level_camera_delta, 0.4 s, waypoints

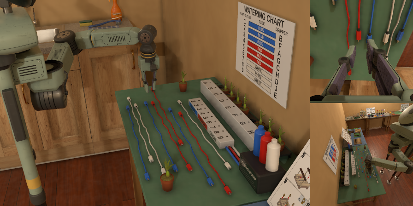R -62 628 1465, -3 99 10, -96 0 -27, 22. Base. Camera 720, -3 44 90, 100 6 0

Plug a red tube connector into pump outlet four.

R512560483492507498500
